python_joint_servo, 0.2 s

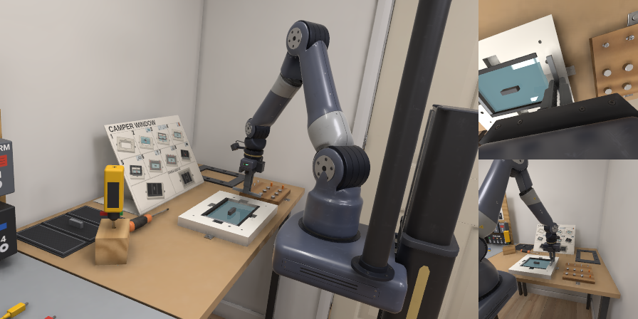R joints 33 37 106 2 35 -37, 384 -207 68, 5 0 -100, 3 -100 0, 8. Torso joints 532. Base. Camera -28 899 481, 37 -90 -25, -91 -40 11
arm.servo_j([0.584, 0.644, 1.846, 0.043, 0.611, -0.650])
arm.gripper.move(0.008)
torso.move(0.532)
base.move(0.000, 0.000, 0.000)

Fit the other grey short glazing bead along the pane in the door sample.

arm.servo_j([0.523, 0.636, 1.906, 0.063, 0.554, -0.598])
arm.gripper.move(0.000)
